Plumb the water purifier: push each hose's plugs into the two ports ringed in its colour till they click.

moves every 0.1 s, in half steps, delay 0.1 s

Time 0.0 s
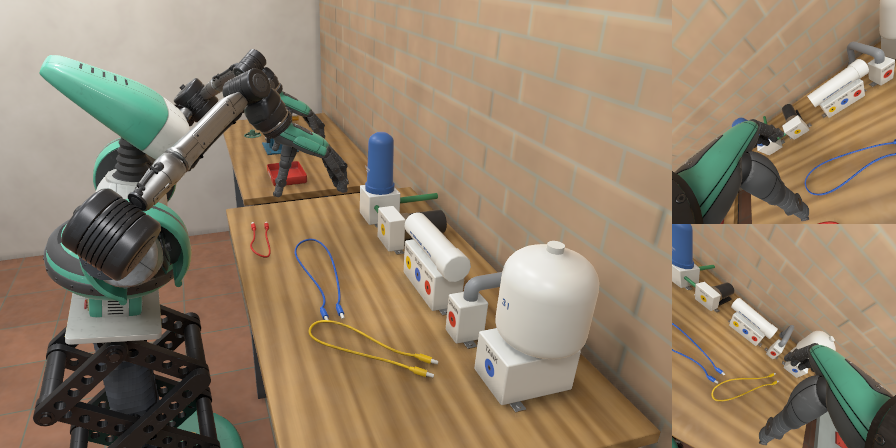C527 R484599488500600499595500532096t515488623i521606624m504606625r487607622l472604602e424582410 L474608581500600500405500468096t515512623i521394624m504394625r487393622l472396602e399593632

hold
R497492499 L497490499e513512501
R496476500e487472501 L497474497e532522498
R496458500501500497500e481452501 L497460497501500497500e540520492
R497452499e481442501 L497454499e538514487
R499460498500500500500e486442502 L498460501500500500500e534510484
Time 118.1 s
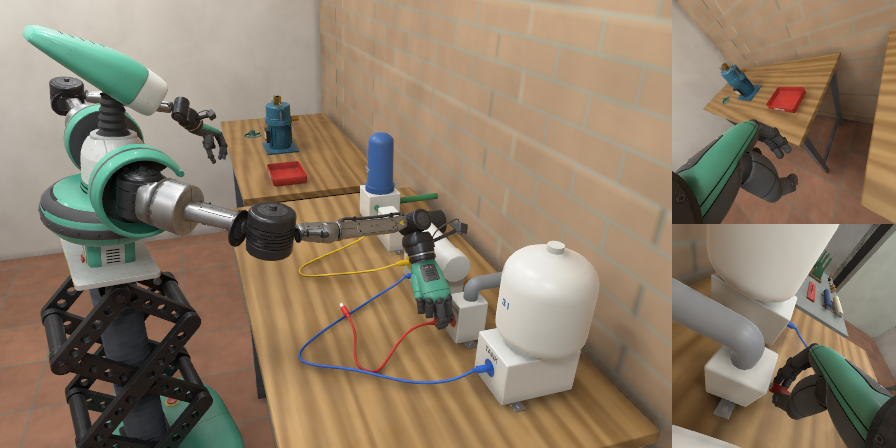C527 R554683496511599503517501402009t515532625i524556626m507557625r490543556l478542551e465622488 L394659699512599494459500409030t515476624i524431625m506431625r490460566l479461560e295596662

R507498501
hold
hold
R504500500
hold
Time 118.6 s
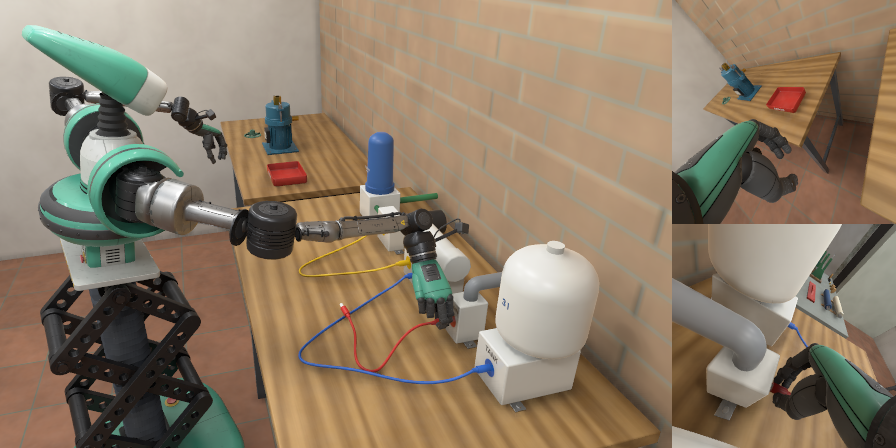C527 R554683496511599503517501401009t514532625i524555626m507557625r490543556l478542551e466622489 L394659699513599494459500409030t515476624i524431625m506431625r490460566l479461560e295596662

hold
R488502496501500491500
R469506493503500481500
R459506489504500477500
R459504489504500479500
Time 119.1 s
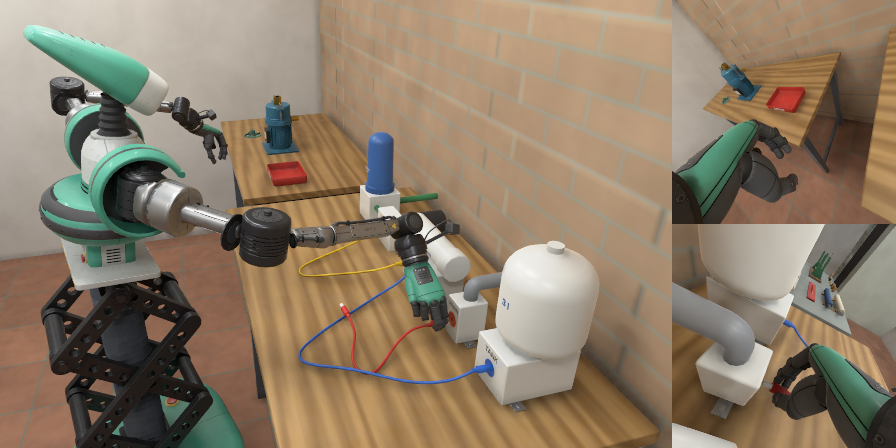C527 R551684495520598504517500402009t515532625i524555626m507557625r490543556l478542551e463622482 L394659699512599494459500409030t515476624i524431625m506431625r490460566l479461560e295596662

R467504492504500483500
R477502496504500488500
R488500498
hold
hold
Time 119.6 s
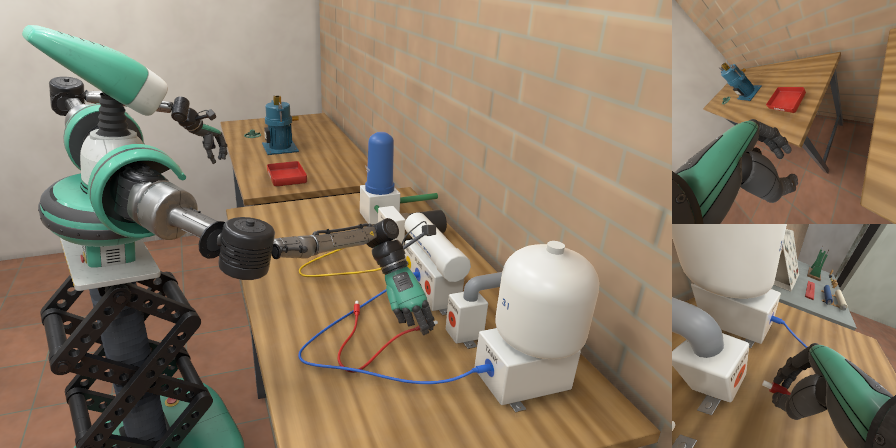C527 R545684493531595506517500402009t515532625i524555626m507557625r490543556l478542551e456621469 L394659699512599494459500409030t515476624i524431625m506431625r490460566l479461560e295596662

R500500500
hold
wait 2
R517496504497498510500
R532492509496496521500
R541490511493496526500
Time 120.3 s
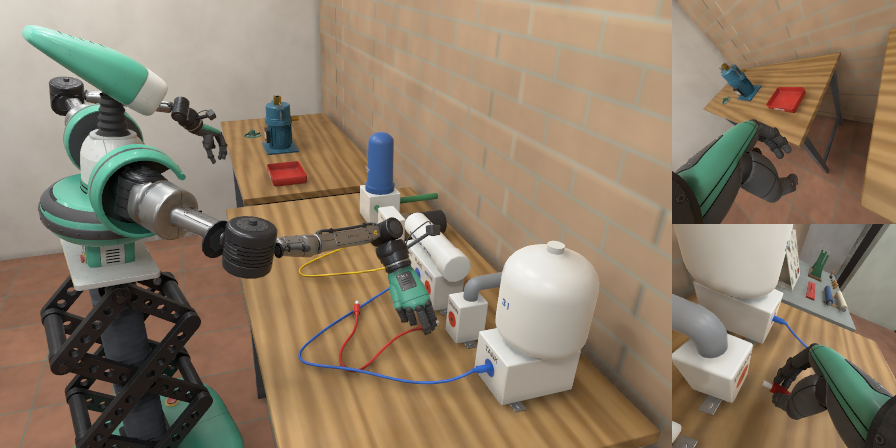C527 R548684494524597505519500402009t515532625i524555626m507557625r490543556l478542551e459622475 L394659699513599494459500409030t515476624i524431625m506431625r490460566l479461560e295596662

R541490511495496524500
R525494507495498515500
hold
R499498498
hold
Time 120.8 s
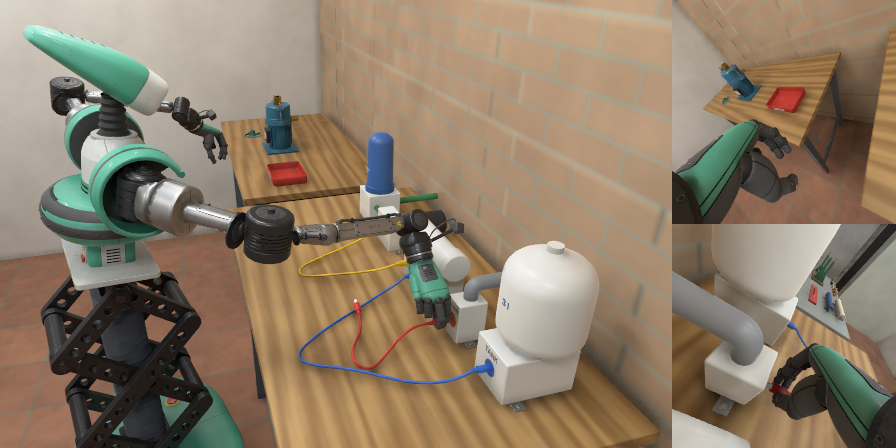C527 R553683496512599502521500402009t515532625i524555626m507557625r490543556l478542551e464623485 L394659699512599494459500409030t515476624i524431625m506431625r490460566l479461560e295596662

hold
R503500501
R505498502
R507498501
R510498503
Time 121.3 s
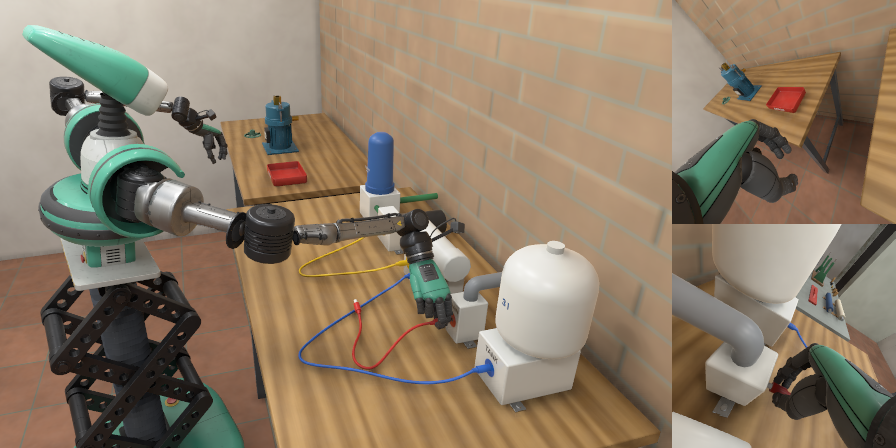C527 R554682496512599502521499402009t515532625i524555626m507557625r490543556l478542551e465623487 L394659699512599494459500409030t515476624i524431625m506431625r490460566l479461560e295596662

hold
hold
hold
hold
R496500500
R491500499
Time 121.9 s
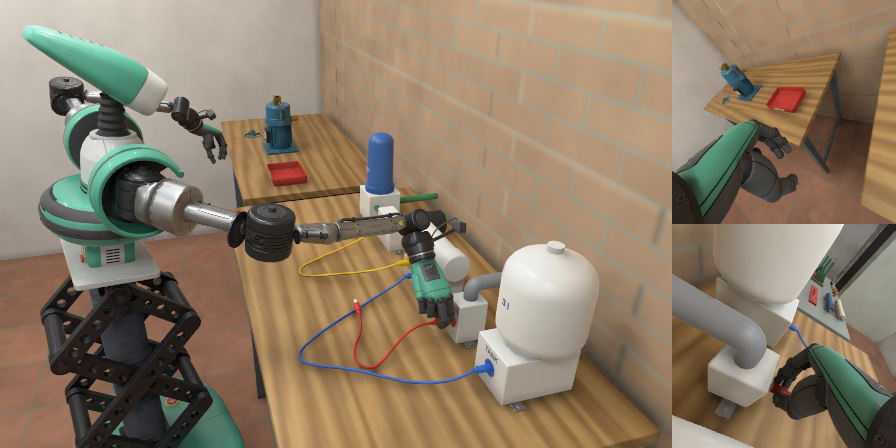C527 R554682496512599502520499402009t514532625i524555626m507557625r490543556l478542551e465623487 L394659699512599494459500409030t515476624i524431625m506431625r490460566l479461560e295596662

hold
R497502499
R502502499
R503500501
R505498502
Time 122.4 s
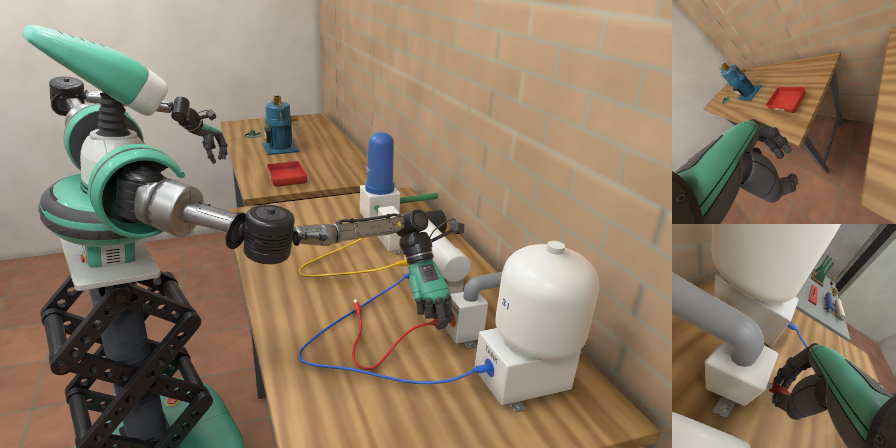C527 R554683496512599502521499402009t515532625i524555626m507557625r490543556l478542551e465623486 L394659699512599494459500409030t515476624i524431625m506431625r490460566l479461560e295596662

R507498501
R505500502
hold
hold
R500498500
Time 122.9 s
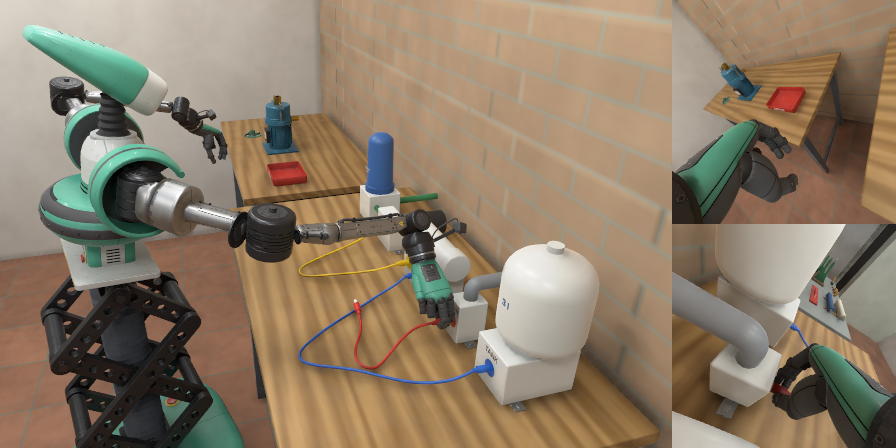C527 R555683496512599502521500402009t515532625i524555626m507557625r490543556l478542551e465623488 L394659699512599494459500409030t515476624i524431625m506431625r490460566l479461560e295596662

Rt506526490i498488495m498488494
R503498501t506529488i497486494m498486493
R507500501t506530488
R510500503m500487493
R512498504
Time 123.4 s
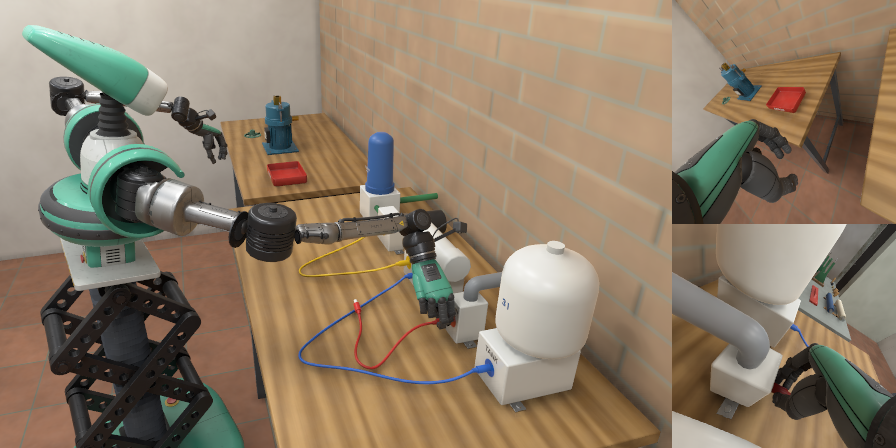C527 R555683496512599502520499402009t514532625i524555626m505557625r490543556l478542551e466623489 L394659699513599494459500409030t515476624i524431625m506431625r490460566l479461560e295596662

R514498503
R513500506t506523492i498490496m499489495
Rt502508498i499497499m499496499
R504500505t501499500i500501500m499500500
R501500504t501499500i500501500m500501500
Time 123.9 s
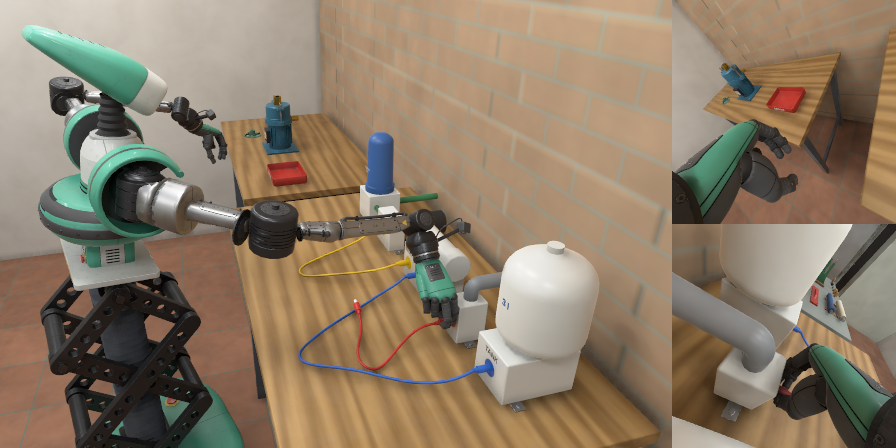C527 R557683496512599502520499402010t512532625i523556626m505558626r490543556l478542551e466623492 L394659699513599494459500409030t515476624i524431625m506431625r490460566l479461560e295596662

R497502503501500497500t501498500i500502500m500501499e498492490
R487502501503510490500t501498500i500502500m500502499
R478504498505520481500t501495499i500507499m500505499r500499501l500499501
R473506496503524475500t501495500i500511499m501509500r500499502l500500503
R474506495502526473500t501501500i500505499m501503500r500498506l500500503
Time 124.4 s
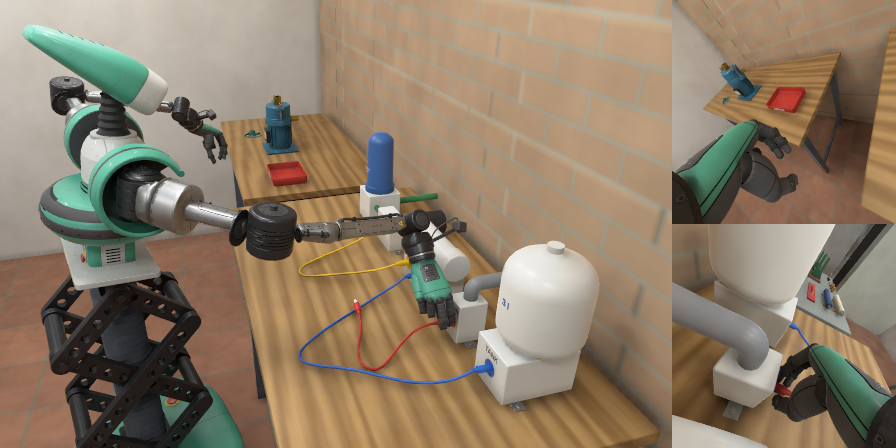C527 R554684497522597502511500401020t514528624i524562625m505563625r490542556l478541552e464623485 L394659699512599494459500409030t515476624i524431625m506431625r490460566l479461560e295596662

R474506495500526474500t501501500i500502500m501501500l500499503
R477506496501524476500t501505500i500498500m500497500r500499508l501498506
R486502497501516487500t501506500i500497500m500495500l501498505
R497500499500506496500i500496500
Rt500505500i500496500m500495500
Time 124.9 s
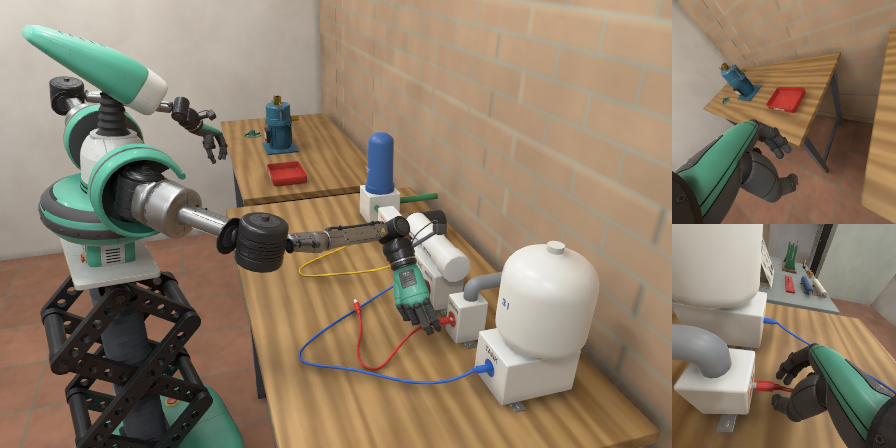C527 R550684495540592497492500400017t515532625i524564625m506563625r490540566l479539559e462624480 L394659699512599494459500409030t515476624i524431625m506431625r490460566l479461560e295596662

Rt500505500i500496500m500495500
R502500499t500505500i500496500m500495500
Rt500505500i500496500m500495500
Rt500500499i500496501m500495500
Rt500500499i500496500m500494499
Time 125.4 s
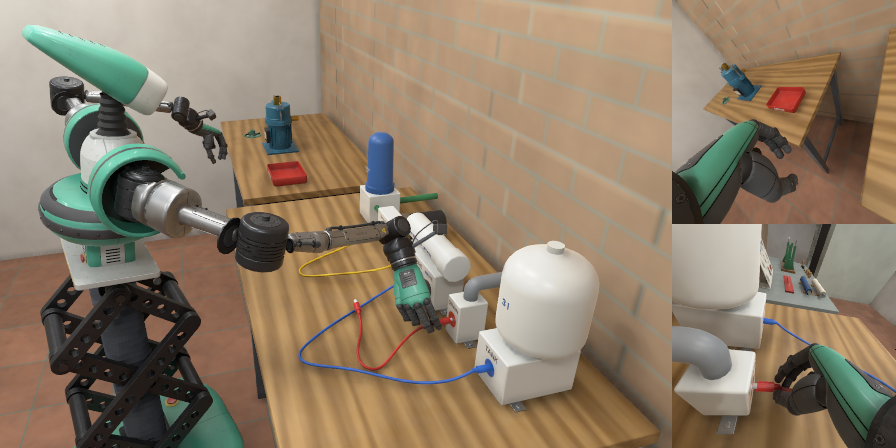C527 R550685496540592497492500400006t515537625i524558625m506557626r490540566l479539559e462624480 L394659699512599494459500409030t515476624i524431625m506431625r490460566l479461560e295596662

Ri500494500m500493499
Ri500494500m500493499
Rt500501500i500494500m500493499
Rt501509498i499496498m499495498r500500499
Rt502522493i497490496m498490494r500500497l500500498
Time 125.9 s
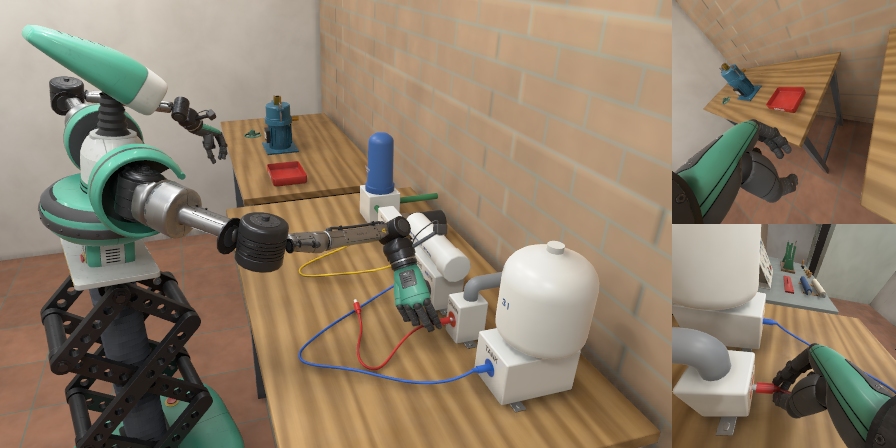C527 R550684495540592497492500400004t515533625i524553626m507552627r490540566l479539559e462624480 L394659699512599494459500409030t515476624i524431625m506431625r490460566l479461560e295596662

R503500503t505537483i495483492m497483489
R503498503t507547472i493477487m497476484r500500497l501500497
R506498504t508546472i494476487r500500497
R510498504r500500497l501501497
R516498507r500500497
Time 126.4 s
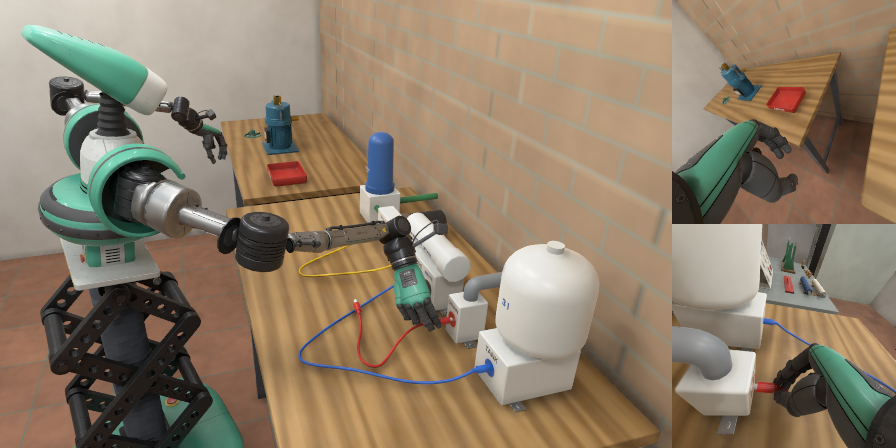C527 R550684495540592496492500400000t514537624i524552626m507552626r490540562l479539556e462624481 L394659699513599494459500409030t515476624i524431625m506431625r490460566l479461560e295596662

R518498508r500500497l500500498
R521498509l500500498
R526498511r500501497l500500498
R529500512l500501498
R531500513
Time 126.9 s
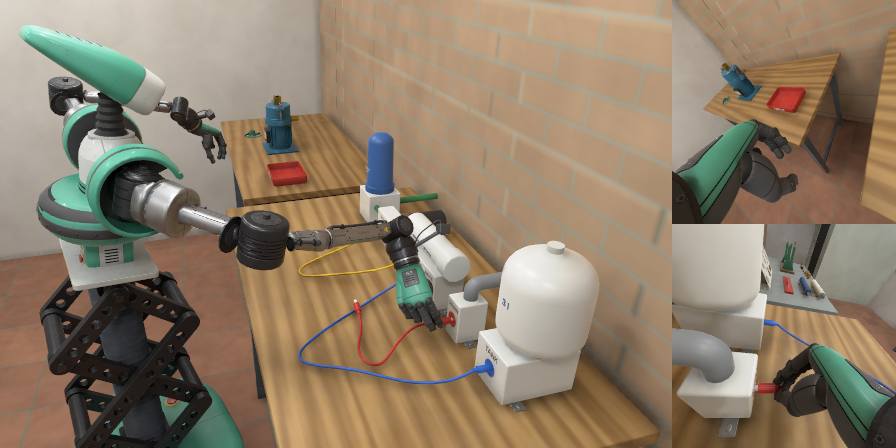C527 R551684495539592496491499400000t514537624i524552626m507552626r490541558l479540552e463624483 L393659699513599494459500409030t515476624i524431625m506431625r490460566l479461560e295596662

hold
Rt508545473r499501499l500501499
hold
hold
hold
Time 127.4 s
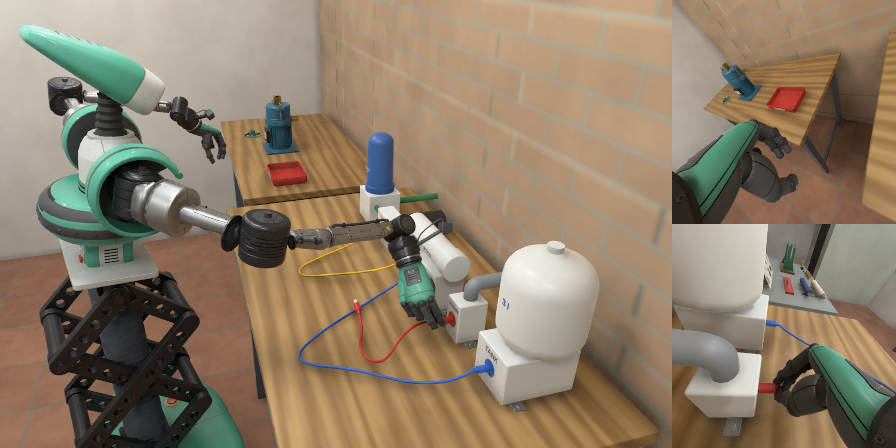C527 R552684496539592496491499400000t514537624i524553626m507552626r490542556l478541551e463624484 L393659699513599494459500409030t515476624i524431625m506431625r490460566l479461560e295596662

hold
R514502507
R503502503
R498502501
R496500500t508544474r500501500
Rt505533483i496485492m498485490r500500501l500499501
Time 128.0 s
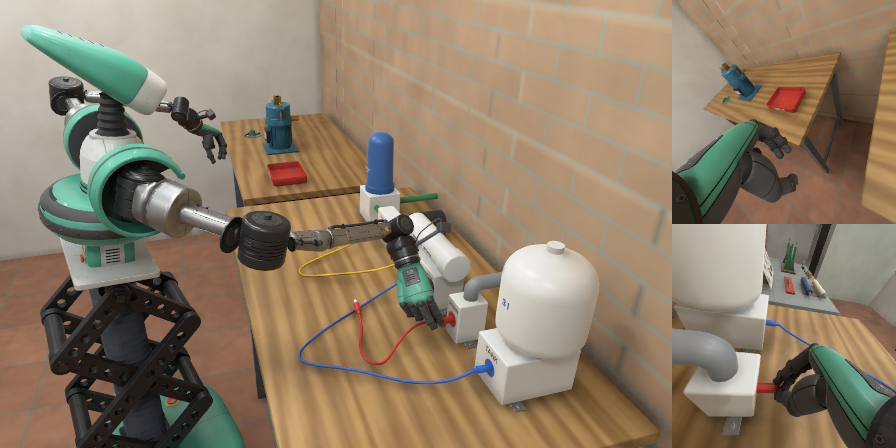C527 R552684496540592497492500400000t514537624i524552626m507552626r490542556l478542551e462624481 L394659699512599494459500409030t515476624i524431625m506431625r490460566l479461560e295596662

Rt502508496i499503498m499503497r500499506l501498505
Rt501489500i500517501m500515499
Rt501485501i499515500m500516500r500499504
Rt501484501i499513500m500515501r500500502l500500502
Rt500493500i499504499m500505500r500500502l500500502
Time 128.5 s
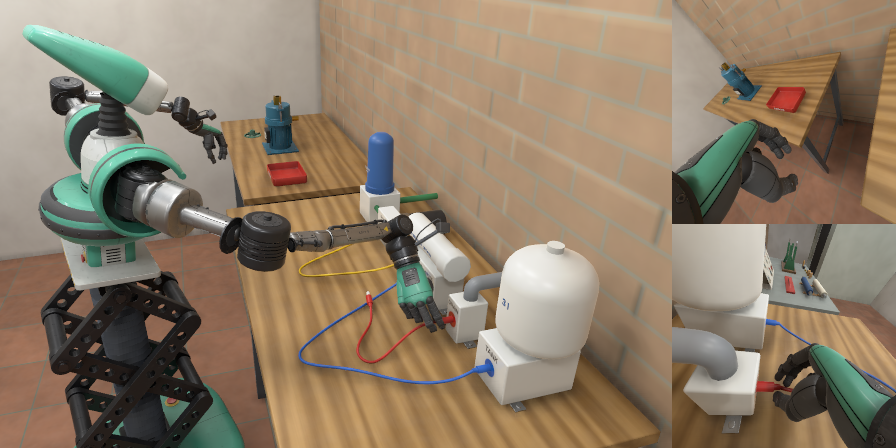C527 R551684496540592497492500400025t515527624i524567626m507567625r490541562l479539556e462624481 L394659699512599494459500409030t515476624i524431625m506431625r490460566l479461560e295596662

Rt500499500r500500502
Rm500498500r500500502l500500502
R500498500r500500502
R498494501t500501500
R485476500l501500501
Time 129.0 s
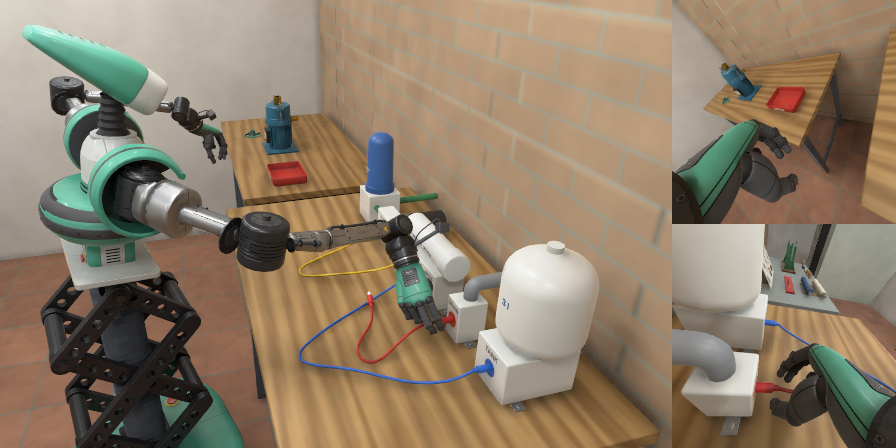C527 R551683496540592497492500400031t515524624i524569625m506569625r490541565l478539559e462624481 L394659699512599494459500409030t515476624i524431625m506431625r490460566l479461560e295596662

R470458499500498500500r500499501
R448452499499486503500
R432460504500472504500
R436476513499456507500
R451492522497444510500
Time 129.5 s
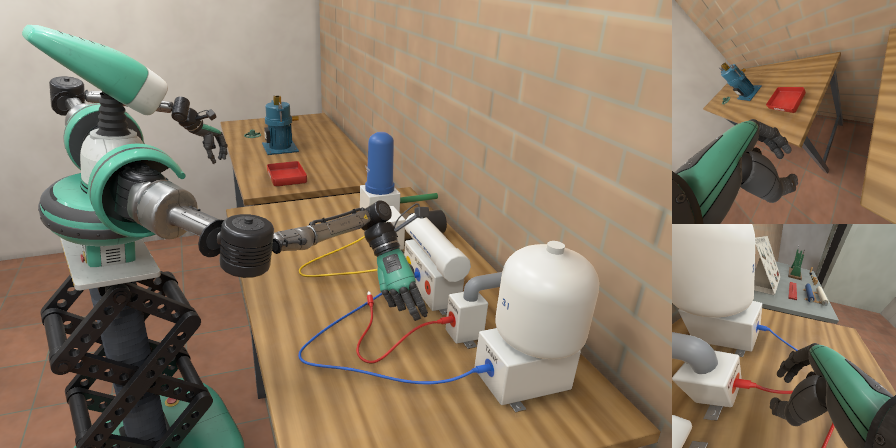C527 R539674497539592502506499400030t515524624i524569625m506569625r490540566l479539559e456620469 L394659699512599494459500409030t515476624i524431625m506431625r490460566l479461560e295596662

R461500527496440510500
R466502527494440511500
R466502527493440509500
R464502529495440509500
R464500529494440507500
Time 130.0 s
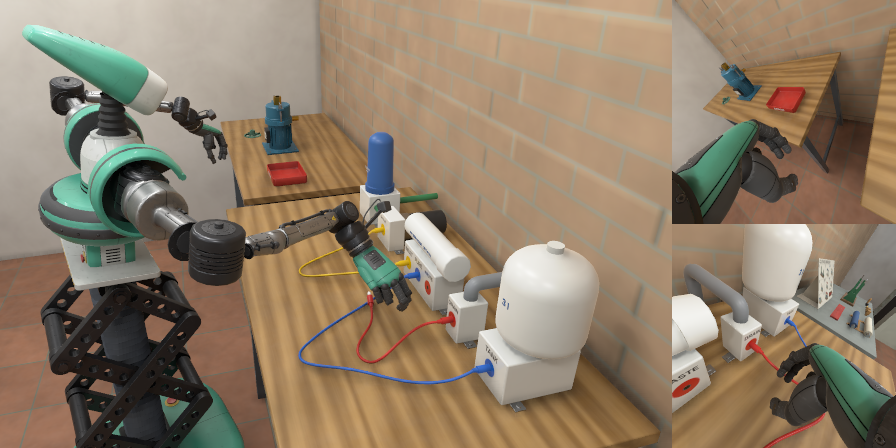C527 R527674505524596516562497422030t515524624i524569625m506569625r490540566l479539559e443615455 L394659699512599494459500409030t515476624i524431625m506431625r490460566l479461560e295596662

R464500529491440506500
R464502529491440506500
R464502529491440504500
R466500529490440502500
R466500529490440502500e471496482 Le500502500
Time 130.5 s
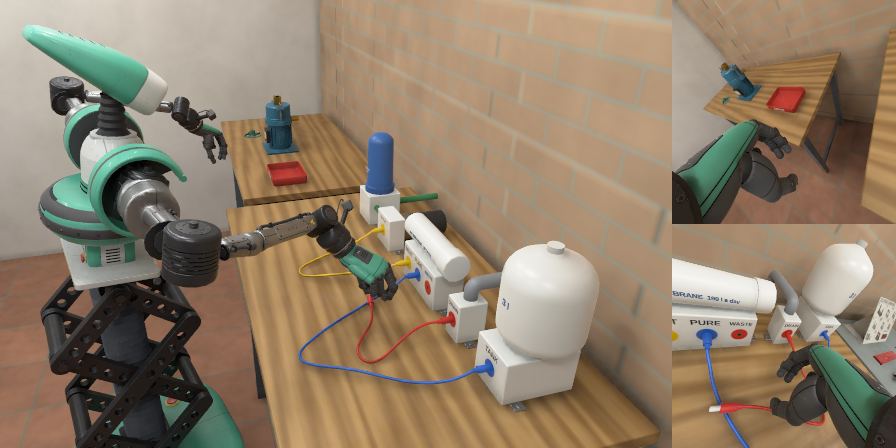C527 R517674513511598517594495467030t515524624i524569625m506569625r490540566l479539559e435611449 L394659699512599494459500409030t515476624i524431625m506431625r490460566l479461560e295596662

R466504529492442501500
R466508529493446499500
R470522523493454499500
R479534517494466500500
R490538508496482501500
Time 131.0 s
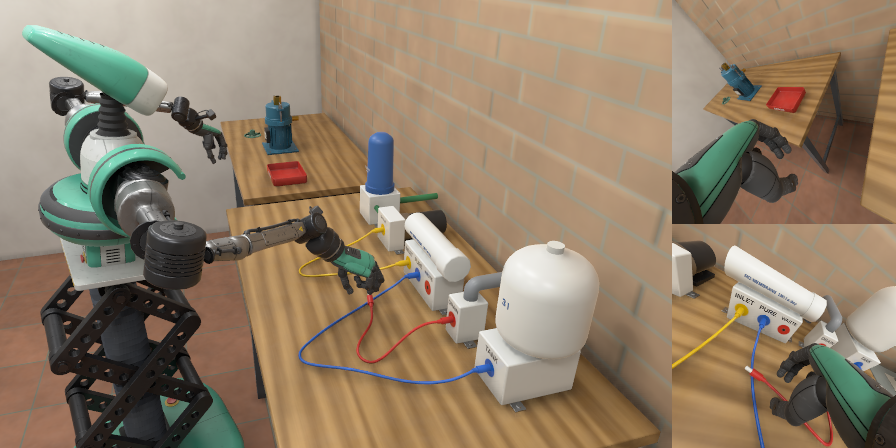C527 R509679520504599513599495512030t515524624i524569625m506569625r490540566l479539559e431611446 L394659699512599494459500409030t515476624i524431625m506431625r490460566l479461560e295596662

R497534503500494500500
R500520500
hold
hold
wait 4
R510500509504504500500t500502500m500499500
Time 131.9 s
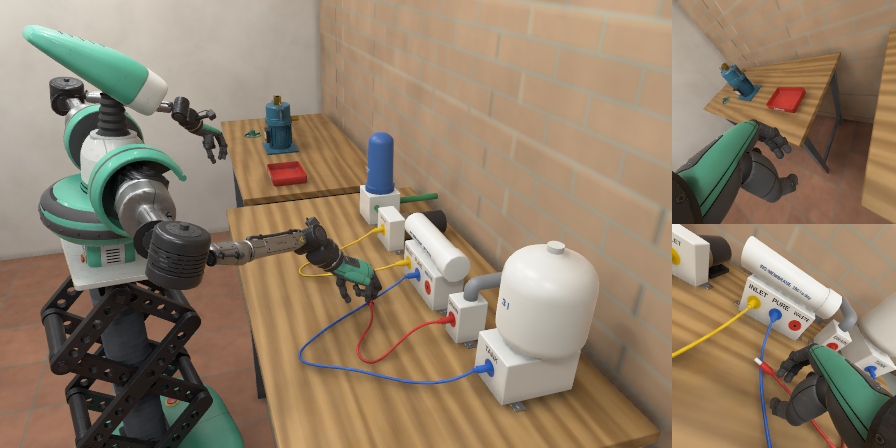C527 R509684520504599513599495515030t515524624i524569625m506569625r490540566l479539559e432611447 L394659699512599494459500409030t515476624i524431625m506431625r490460566l479461560e295596662

R520498518512506502500t501511498i500496500m500495499r500501498l500500499
R528498527518510501500t500503500i500499500m500499500r500501500l500499500
R532500530520512503500t500511497i499494499m500494498r500500498l500500499
R528510526518510501500t499495501i500501500m500502501r500500501l500500501
R520520518513508499500m500502501
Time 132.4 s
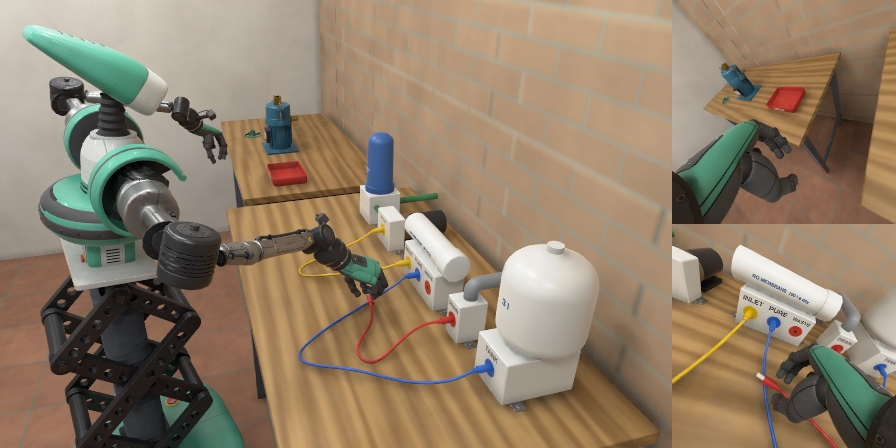C527 R515684527503597525600495507017t516533623i523565625m506564624r490540565l479539559e437614450 L394659699512599494459500409030t515476624i524431625m506431625r490460566l479461560e295596662

R510528509506504500500
R503530503
R502526499
R500522500
R498512501
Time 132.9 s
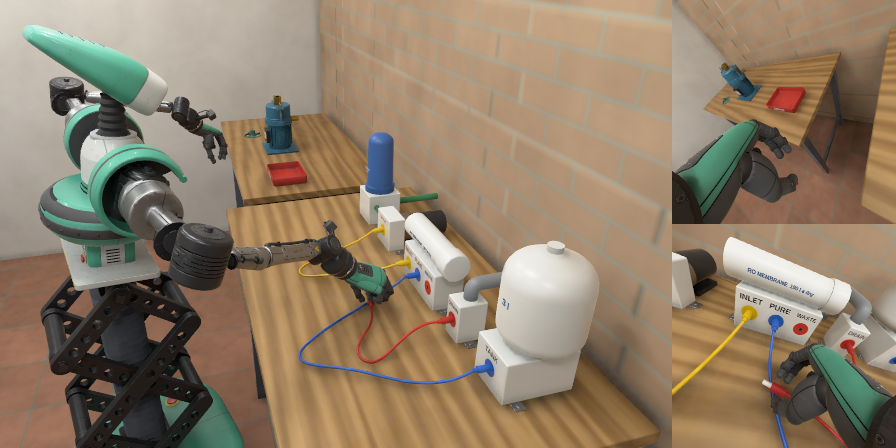C527 R517690528504596529600495504027t515526624i523568625m506568625r490541566l478539560e440615452 L394659699512599494459500409030t515476624i524431625m506431625r490460566l479461560e295596662

hold
hold
hold
Rt500503500i500499500m500497500
Rt500505500i500496500m500495500
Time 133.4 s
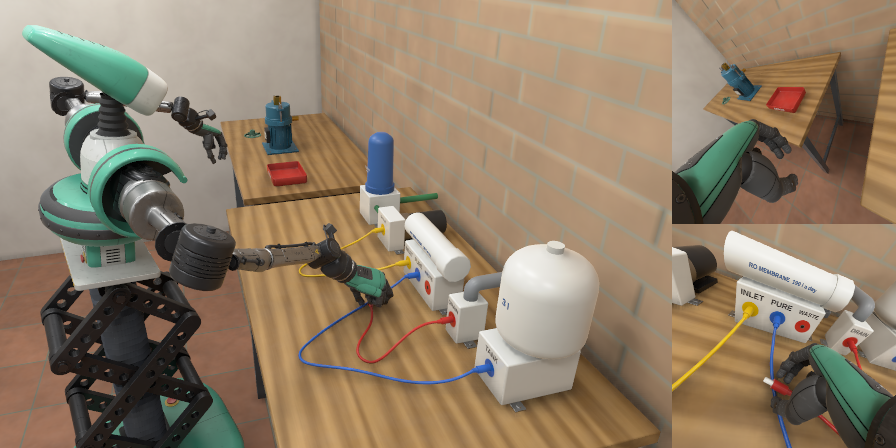C527 R517692529504596529600495504027t515526624i523568625m506568625r490541566l478539560e440616452 L394659699512599494459500409030t515476624i524431625m506431625r490460566l479461560e295596662

Rt500505500m500495500
Rt500505500i500496500m500495500
Rt500504500i500496500m500495500
Rt500505500i500496500m500494500
Rt500505500i500496501m500497500
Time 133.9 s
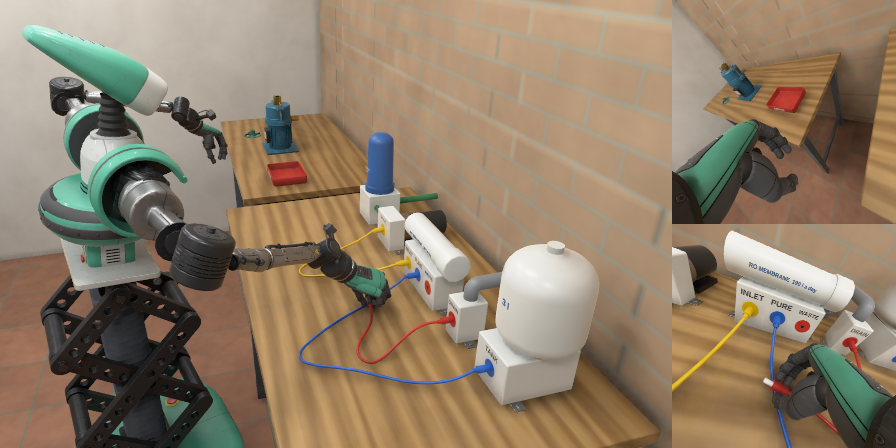C527 R517692529504596529600495504013t515532625i523561625m507560626r490541566l478539560e440616452 L394659699512599494459500409030t515476624i524431625m506431625r490460566l479461560e295596662

Rt500500499i500496500m500500499
Rt500500499i500495500
Rt501510498i500496499m499494498r500500499l501500499
Rt501518495i499494497m499490497r500500497l501500497
Rt502524492i498491496m499488495
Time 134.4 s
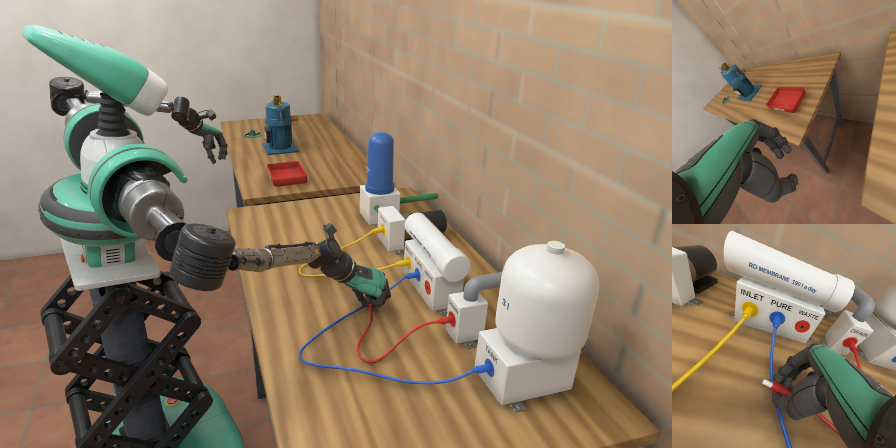C527 R517692528504596529600495504011t515532625i524558626m506559626r490541566l479539559e440616452 L394659699512599494459500409030t515476624i524431625m506431625r490460566l479461560e295596662

Rr500500497l501500497
Rr500500497l501500497
hold
Rr500500497l500500498
R500498500l500500498
Rr500501497l500500498
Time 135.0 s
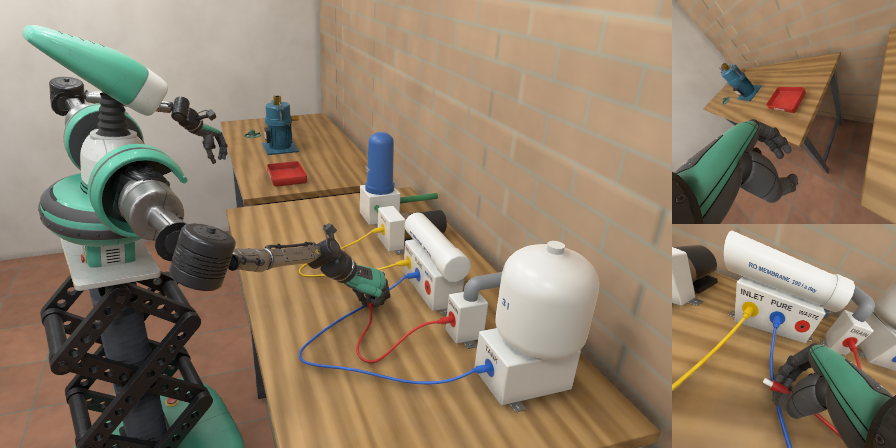C527 R517692528504596529600495504010t515534625i524558625m506558626r490540560l479539555e440616452 L394659699512599494459500409030t515476624i524431625m506431625r490460566l479461560e295596662

hold
Rr500501498l500501499
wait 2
R500496500r499501499l500501499
R500488500
R500468500
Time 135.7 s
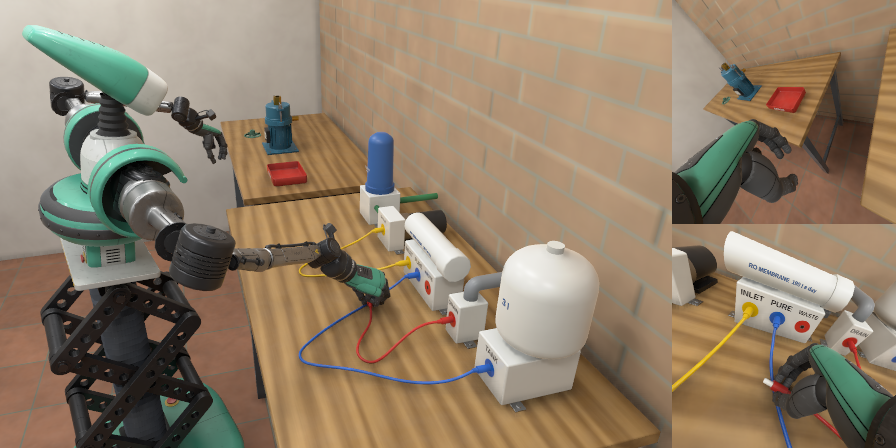C527 R517691529504596529600495504010t515534625i524558625m506558626r490542557l478541552e440615452 L394659699512599494459500409030t515476624i524431625m506431625r490460566l479461560e295596662

R500448500500504500500
R504442499501516502500
R509450496501528504500
R511470496502534506500
R512490497502538506500
